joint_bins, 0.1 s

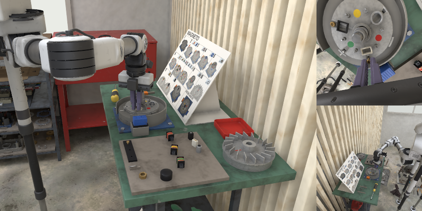R joints 58 99 -92 136 -85 82 4, 569 59 67, 0 0 -100, 96 -27 0, 8. Torso joints 664. Base. Camera 636 -888 519, 1 90 -43, 100 0 2

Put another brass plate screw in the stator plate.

128 128 127 128 127 127 128 0 128 128 128 128
